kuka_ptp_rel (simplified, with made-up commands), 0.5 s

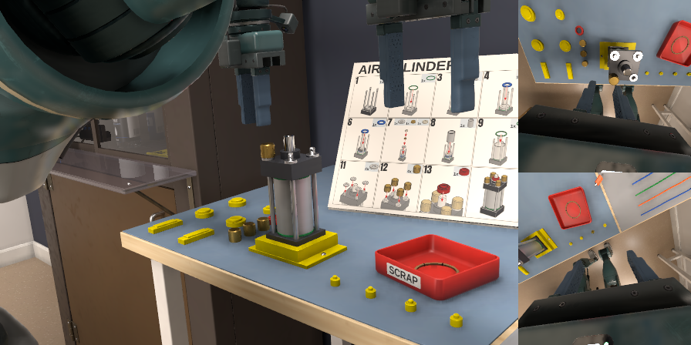R joints 126 62 -112 124 -71 89 -108, 362 -248 251, 1 0 -100, -23 -97 0, 78. L joints 99 28 -91 104 -82 92 -116, 424 72 211, 0 0 -100, -20 -98 -1, 32. Torso joints 412. Base. Camera -113 -530 310, 65 73 -22, 73 -68 -8

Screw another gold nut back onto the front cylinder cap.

R: PTP_REL {A1 -0.07, A2 -0.05, A3 -0.03, A4 -0.03, A5 -0.05, A6 -0.06, A7 0.00}
L: PTP_REL {A1 2.57, A2 3.64, A3 -3.22, A4 1.76, A5 1.74, A6 -1.78, A7 53.79}
